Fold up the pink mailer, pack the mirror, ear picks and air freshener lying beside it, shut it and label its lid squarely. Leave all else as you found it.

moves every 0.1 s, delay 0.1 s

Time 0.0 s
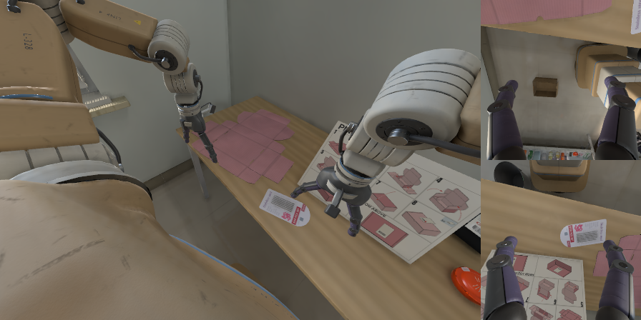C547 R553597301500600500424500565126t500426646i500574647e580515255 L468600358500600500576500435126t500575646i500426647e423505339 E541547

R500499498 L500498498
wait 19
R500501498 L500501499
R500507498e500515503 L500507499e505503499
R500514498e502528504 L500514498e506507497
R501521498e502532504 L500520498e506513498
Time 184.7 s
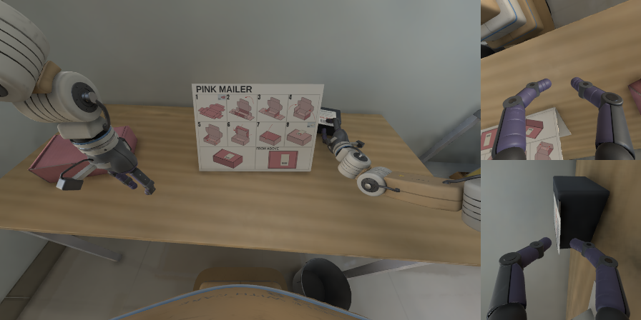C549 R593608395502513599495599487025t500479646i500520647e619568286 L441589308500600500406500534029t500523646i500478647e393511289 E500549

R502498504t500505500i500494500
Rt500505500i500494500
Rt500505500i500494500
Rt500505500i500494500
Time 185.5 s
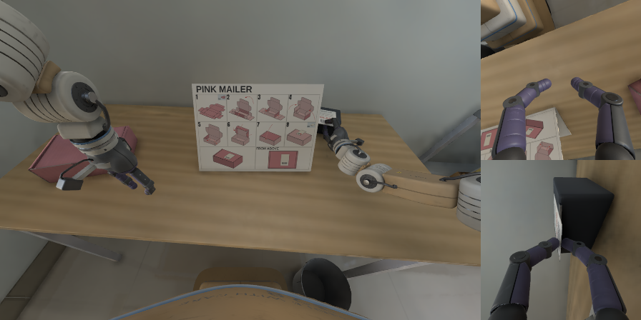C549 R593608397502513599495599487000t500490646i500507647e618568287 L441589308500600500406500534029t500523646i500478647e393511289 E500549

Rt500505497i500492496
R499497498t500511494i500484491
R498492494t500516492i500478487
R496486487
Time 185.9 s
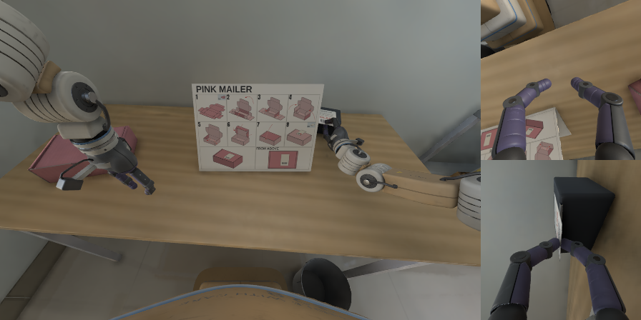C549 R593608397502513599495599487000t500492645i500504646e618568287 L441589308500600500406500534029t500523646i500478647e393511289 E500549

R492482478e513489494
R490481470
R493482463500499500500
R497484455500498500500
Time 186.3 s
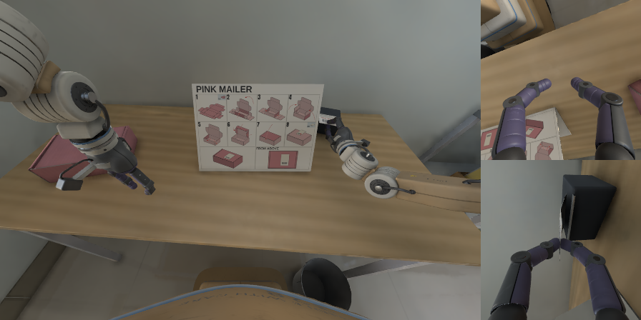C549 R590601387502514599495599486000t500493645i500504646e624564284 L441589308500600500406500534029t500523646i500478647e393511289 E500549

R501487451500497500500
R503489448501496499500
R504490447501496499500
R505490446500496500500e518491469
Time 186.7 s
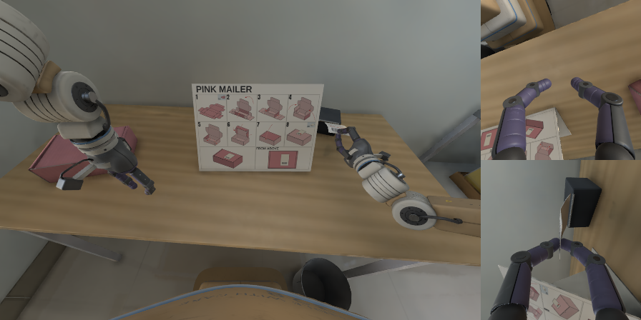C549 R591596365498514599497599486000t500493645i500504646e634560272 L441589308500600500406500534029t500523646i500478647e393511289 E500549

R504490446500496500500
R504490446501496499500
R503490447501495499500
R499490447501493499500
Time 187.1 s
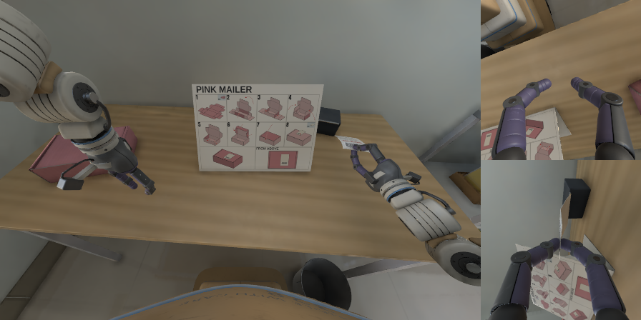C549 R593592339491515598498599485000t500493645i500504646e643555253 L441589308500600500406500534029t500523646i500478647e393511289 E500549

R485491454500486499500
R470492464499479498500
R458495477499474498500
R451497485498471498500
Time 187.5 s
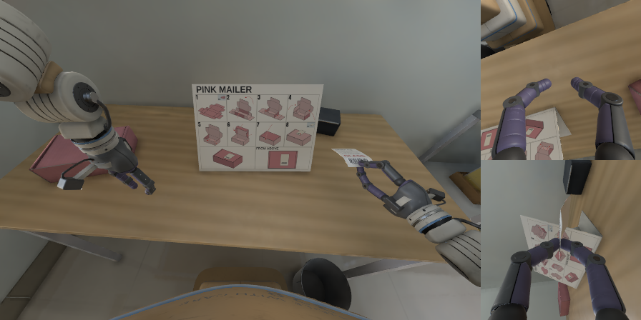C549 R584589325470517594504599484000t500493645i500504646e646548243 L441589308500600500406500534029t500523646i500478647e393511290 E500549

R449498488497469497500
R448498489497469497500
R448498489497469497500
R452498490497471497500
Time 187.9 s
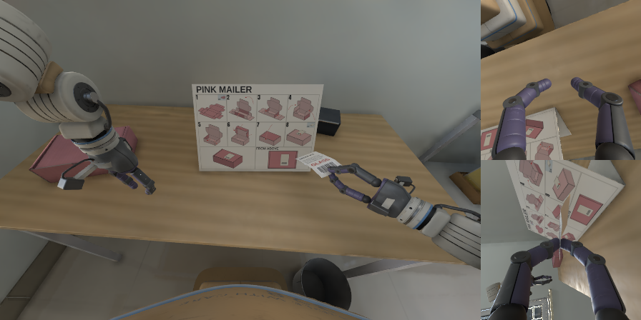C549 R561588319434521572515598484000t500493645i500504646e647544240 L441589308500600500406500534029t500523646i500478647e393511290 E500549

R470499494498482498500
R490499497499493499500
hold
hold
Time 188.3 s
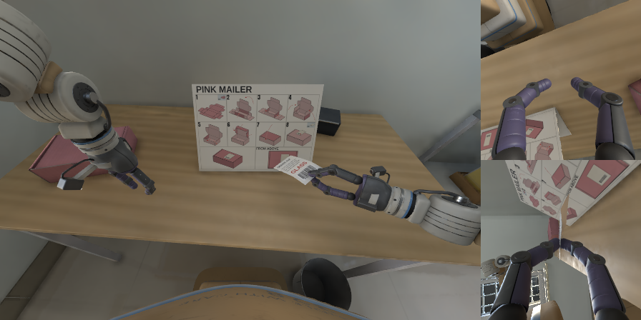C549 R551588317420524555520597486000t500493645i500504646e646546246 L441589308500600500406500534029t500523646i500478647e393511289 E500549

hold
B500504500
B501512499
B502521498
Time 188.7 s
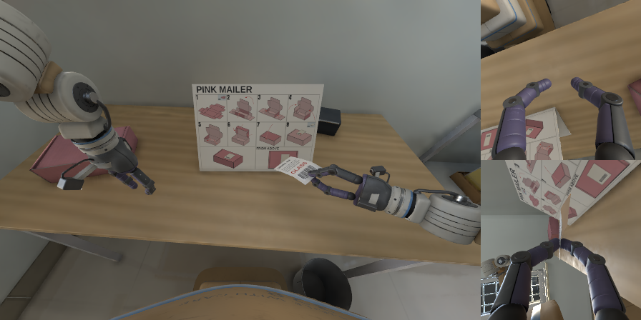C549 R550588317420524555520597486000t500493645i500504646e646546246 L441589308500600500406500534029t500523646i500478647e392511289 E500549

B503529497
B503538497
B504545496
B504550496
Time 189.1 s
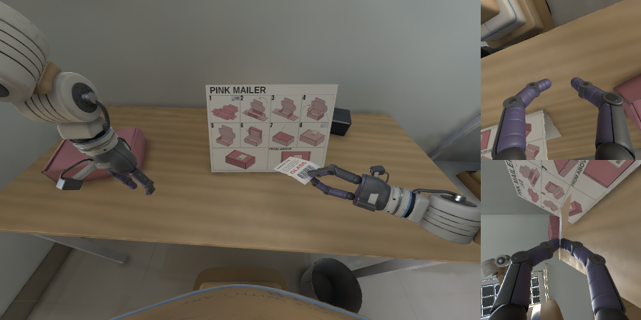C549 R550588317420525555520597486000t500493645i500504646e648546247 L441589308500600500406500534029t500523646i500478647e394511289 E500549

B505556496
B505561495
B506566494
B506568494
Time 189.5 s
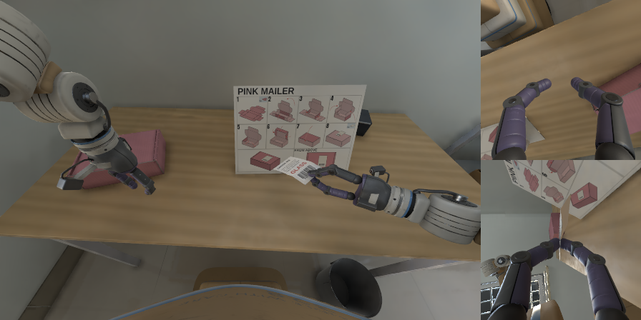C549 R550588317420525555520597486000t500493645i500504646e645546247 L441589308500600500406500534029t500523646i500478647e392511289 E500549

B506569495
B506570495
B506568494
B505566494
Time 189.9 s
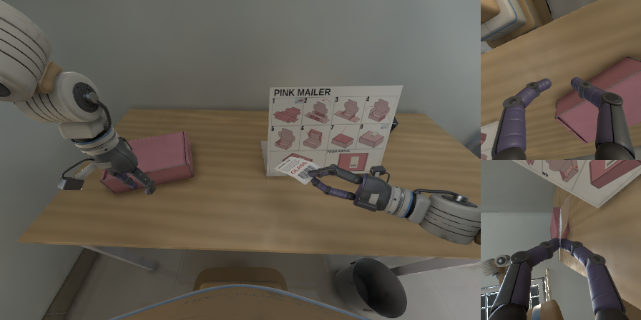C549 R551588317420525555520597486000t500493645i500504646e646546246 L441589308500600500406500534029t500523646i500478647e393511289 E500549

B505562495
B505559495
B505553496
B504547496
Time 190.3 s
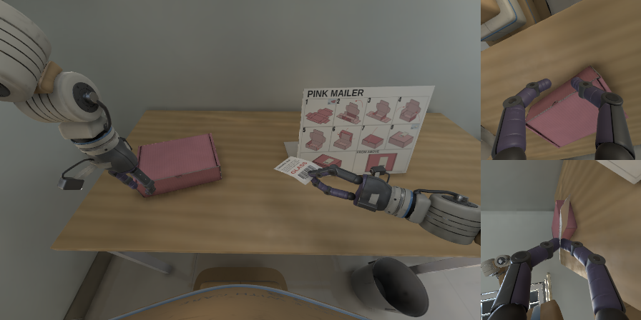C549 R551588317420525555520597486000t500493645i500504646e646546246 L441589308500600500406500534029t500523646i500478647e393511289 E500549

B503540497
B503532497
R502499499 B502525498
B501516499
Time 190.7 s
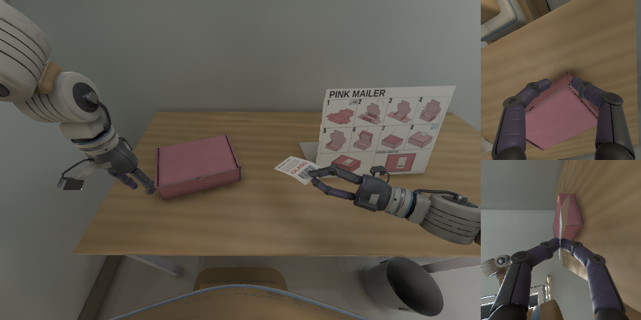C549 R551588317420525555520597486000t500493645i500504646e647546246 L441589308500600500406500534029t500523646i500478647e393511289 E500549

B501507499
hold
hold
hold
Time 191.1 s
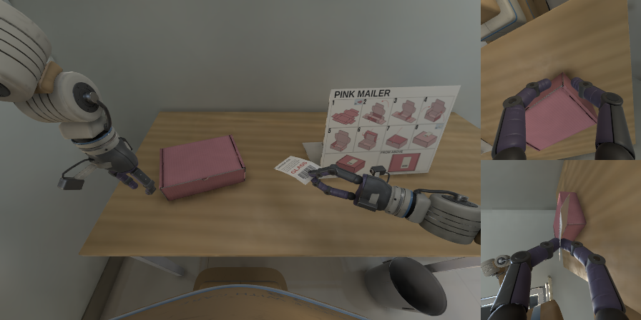C549 R551588317420525555520597486000t500493645i500504646e646546246 L441589308500600500406500534029t500523646i500478647e393511289 E500549

hold
R478500516499503500500 L507504501494484494500e500498499
R457501534498506500500 L515508503488467489500e495504499
R448501540498507500500 L517509507486461487500e492517502
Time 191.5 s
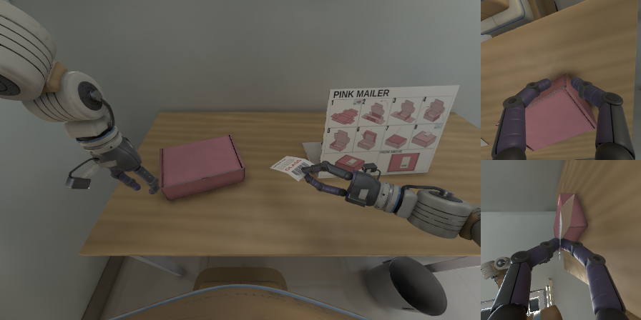C549 R544589322421525557520597485000t500493645i500504646e645548252 L444591309506600494402507518029t500523646i500478647e392511290 E500549

R446500535497507500500 L518508509486461486500e489522501
R443499529497507500500 L519505512487461486500
R441498524498508500500 L519502516487461486500
R440498519498508500500 L518501522487462486500
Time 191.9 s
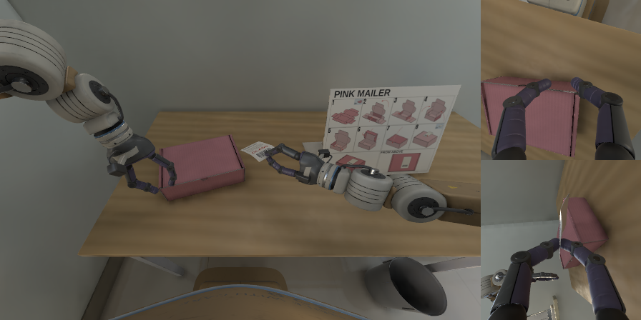C549 R521589337427527563517596479000t500493645i500504646e630560278 L453594313533593485413524457029t500523646i500478647e389519289 E500549

R437498515497509500500e435516545 L517501527486461487500
R436496511497509500500e430512538 L515500532486461487500
R437494507497510500500e426510530 L513500536487461486500
R441494502497510500500 L509500540488461486500
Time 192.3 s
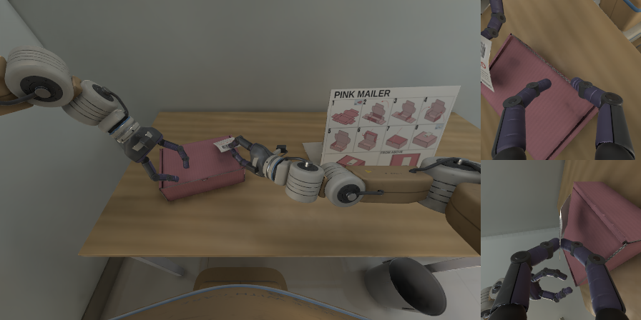C549 R494589343435530570514595472000t500493645i500504646e603568297 L461594327557582493458522412029t500523646i500478647e386529289 E500549

R449497498497509500500 L505499543488462487500
R469507495497506500500 L502500547487461487500
R491518493497503500500 L501500545488463487500
R501520491492501498500 L501499527493477492500
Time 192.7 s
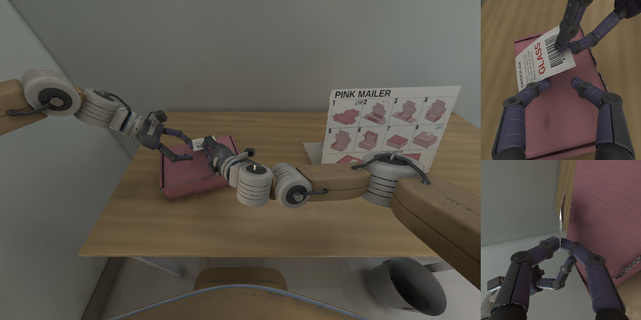C549 R477592342444534575511593466000t500493645i500504646e578571302 L463595349571568518522502403029t500523646i500478647e385541289 E500549

R502518491486500496500 L501498510498491497500
R503515493483500495500
R504513496483500495500
R503508498489500496500
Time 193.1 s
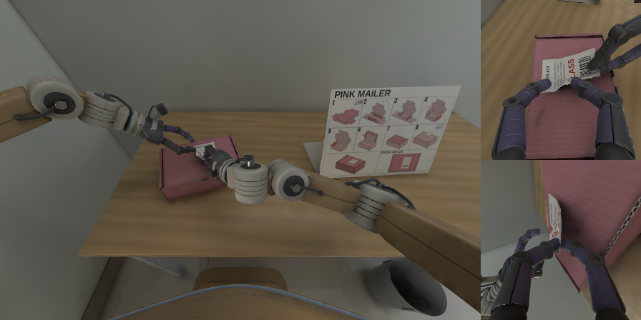C549 R477600340447554565517582445000t500493645i500504646e571588291 L462595352571567522530500405029t500523646i500478647e384542289 E500549

R502502499
R502499499
hold
hold
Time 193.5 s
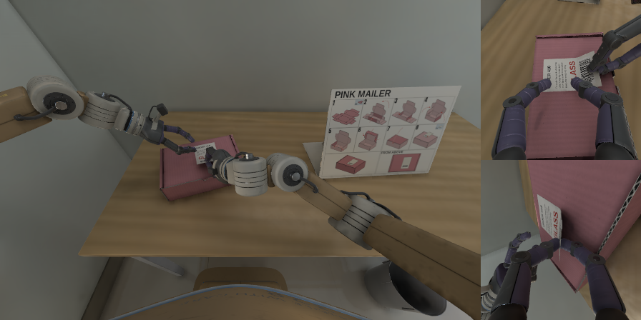C549 R478602339448558563518580442000t500493645i500504646e568590289 L463595352571567522530500405029t500523646i500478647e384542289 E500549

hold
R502498499
L502498498
R502498499
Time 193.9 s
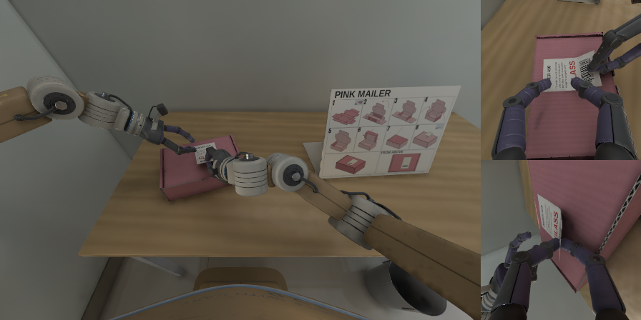C549 R478601339448557563518580442000t500493645i500504646e568590289 L463595352571567522530500405029t500523646i500478647e384542289 E500549

hold
hold
hold
R501497500t500508497i500489495
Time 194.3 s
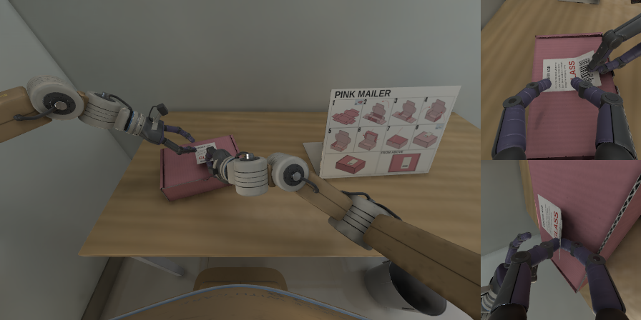C549 R478601339448557563518580442000t500493645i500504646e568590289 L463595352571567522530500405029t500523646i500478647e384542289 E500549

R501496501t500499500i500499500 L502499499
R501495501t500498500i500502500 L509504503
R500495501t500496500i500504500 L516510506e513502511
R501496501t500490500i500512500 L519512507
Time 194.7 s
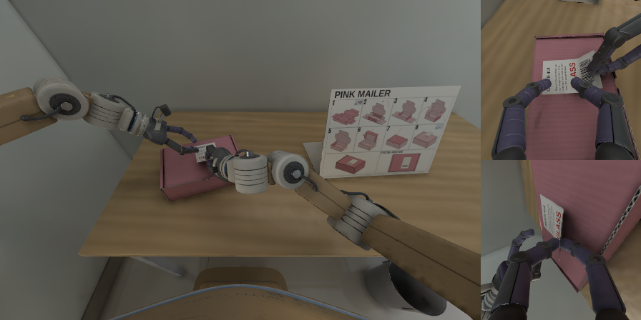C549 R478600340448557563518580442000t500491646i500505646e567590289 L465596354571567522530500405029t500523646i500478647e386542290 E500549

R501496500i500514500 L518511507
Rt500494500i500514500 L512512503
Ri500510500 L505511500
Ri500507500 L502509499
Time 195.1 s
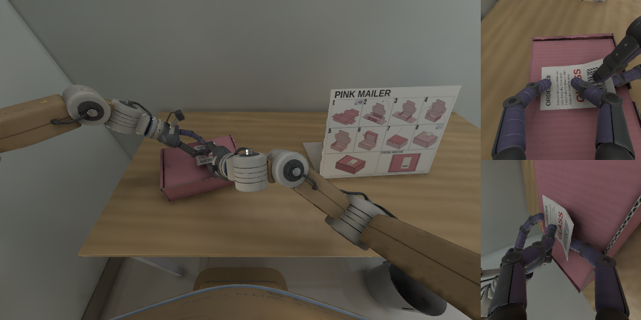C549 R478599341448557563518580442022t500482646i500520646e566590288 L471603356571567522530500405029t500523646i500478647e391545294 E500549

Ri500504500 L501506499
Ri500502500 L501505499
Li500499501
Ri500501500
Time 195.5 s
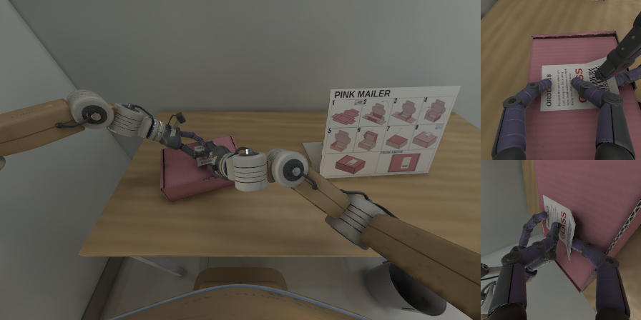C549 R478599341448557563518580443024t500482646i500522646e566590289 L471603357572566523530500405028t500524646i500479646e391546294 E500549

R501499498i500500501 Lt500499499i500498501
Ri500499501
R501498498i500499501
R502497495i500499500 Lt500498500i500497502
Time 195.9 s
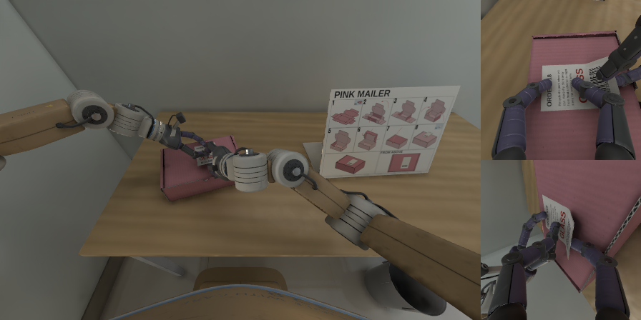C549 R478599341448558563518580442023t500482646i500521647e566590289 L471604357572566523530500405029t500524646i500479646e391546294 E500549

R503496492i500498500 Lt500497499i500503500
R503495489 Lt500492498i500510498
R504495487i500496498 Lt500487496i500515495
R503495487i500496498 Lt500490498i500508498
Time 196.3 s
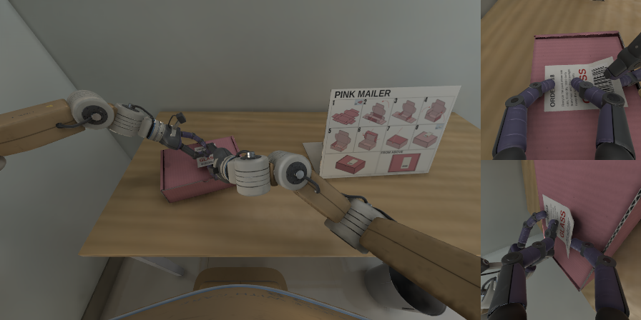C549 R479599338448557563518580442023t500482646i500521648e566591287 L472604356572566522530500405020t500522645i500485644e391546294 E500549

R503495489i500495497 Lt500495499i500501500
R502496492i500495497 L499503499t500507503i500486505
Ri500494497 Lt500506502i500486504
Ri500494497 Lt500505502
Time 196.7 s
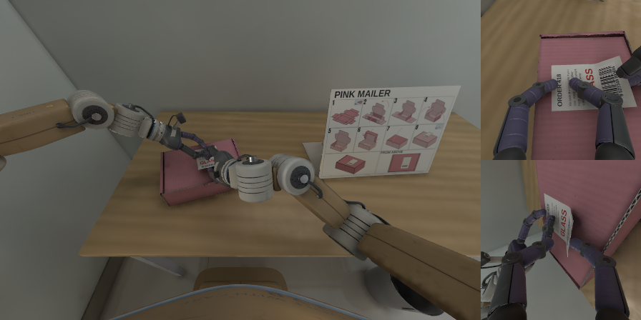C549 R480598335448557563518580443021t500482646i500519647e565593285 L472604356572566522530499405020t500522646i500485645e391546294 E500549

Ri500497498 Li500490502
Ri500501500 Lt500504502i500492502
Ri500502501 Li500492502
R501499500 Li500492502
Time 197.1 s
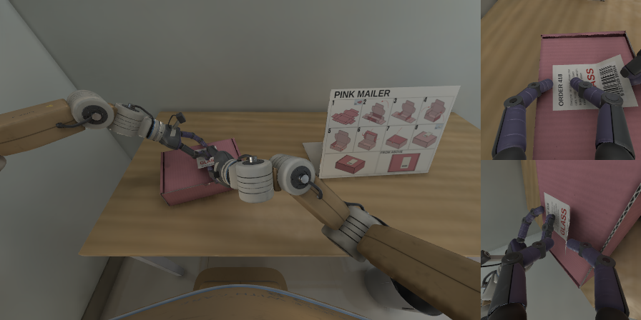C549 R479598335448557563518580442018t500482646i500516645e564594284 L471603357572566522530500405025t500522646i500480646e391546294 E500549

R501500500 Lt500505501
Li500492502
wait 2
Li500492502
R501498499e503492509 Li500491502
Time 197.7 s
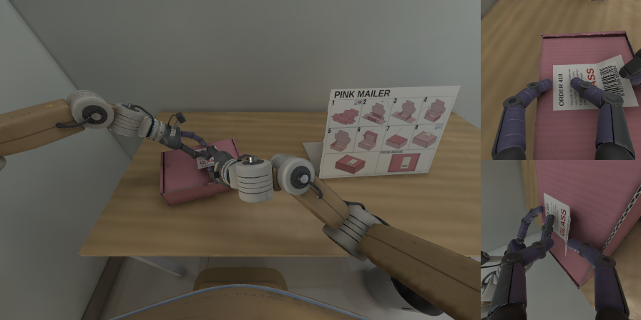C549 R479598335448557563518580442020t500482646i500518646e565594285 L471603357572566523530500405027t500523646i500479646e391546294 E500549

Re506483519 Li500491503
Re507478523 Li500491503
Re507475523
Re508470524 Li500490503
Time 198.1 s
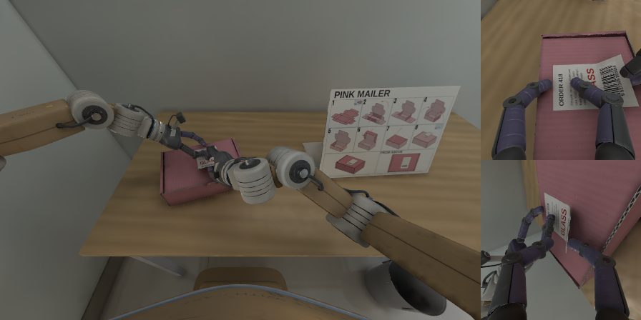C549 R479598335448557563518580443020t500482646i500518646e568585294 L471603357572566523530500405027t500523646i500479646e391546294 E500549

Re507466524
Re506464523 Lt500505501
R506496500500498500500t500490500i500511500e511467518 Li500489503
R517489501500493500500t500478500i500522500e526476512
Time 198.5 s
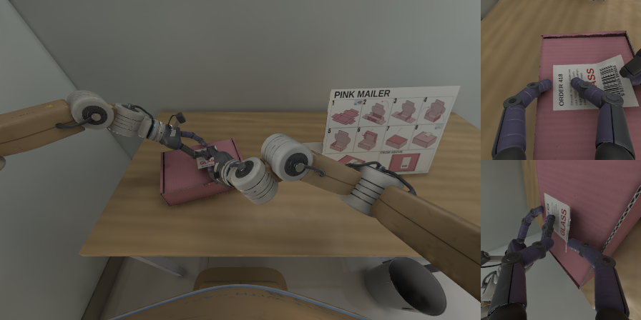C549 R480598335448557563518580443020t500482646i500518646e570573301 L471603357572566523530500405027t500523646i500479646e391546294 E500549

R529483503499490500500t500479500i500522500e540480507 L501501495
R538481503499490500500e549482502 L503492487
R543481503500491500500t500495500 L505486479t500500501i500491502
R545481502500492500500 L508487472t500497500i500501500
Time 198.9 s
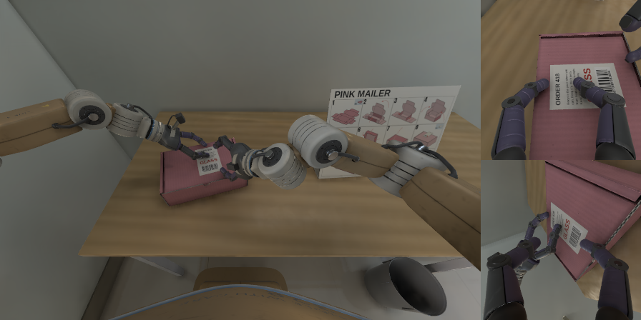C549 R491592336441557557525580445062t500460646i500539646e586564304 L472602354571567523530500405039t500527647i500472648e390546293 E500549

R545481502500492500500 L509496471t500496499i500507498
R546481503500492500500 L507506478i500508498
R540484503500494500500 L504511487
R521491502500497500500 L502511494i500503499
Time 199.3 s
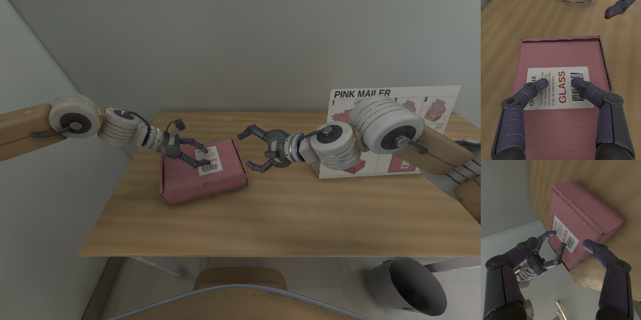C549 R512584338434557549532580449066t500459646i500541646e612558296 L475602343571567523530500405032t500523646i500475647e385547289 E500549

L500507498
L499504499
hold
Li500500501
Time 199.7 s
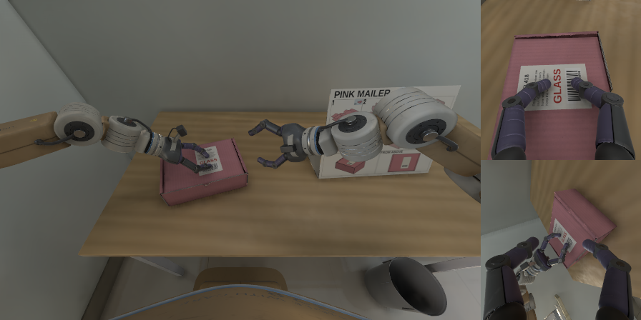C549 R515583338433557548532580449066t500459646i500541646e613557296 L475604343571566523530501405029t500523646i500478646e385548289 E500549

L499501498
L499494498
L500489498i500500501
L501490499
hold
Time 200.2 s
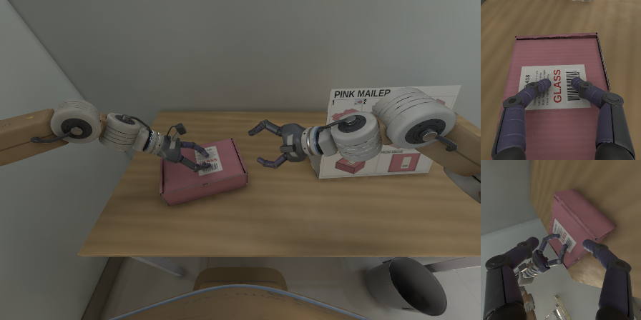C549 R515583338433557548532580449066t500459646i500541646e613557296 L475602343571567522530500405029t500523646i500477647e385547289 E500549

hold
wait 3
R500499498 L499499499
hold
hold
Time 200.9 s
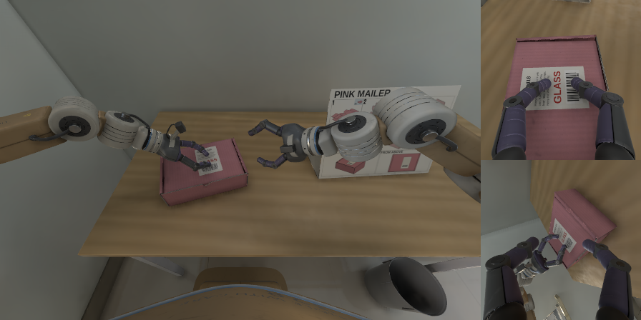C549 R515583338433557548532580449066t500459646i500541646e613557296 L475601343571567522530500405029t500523646i500478647e385547289 E500549

hold
L496485498t500509500i500491500
L490473495t500515500i500485500e492483494
R500498498 L477473486
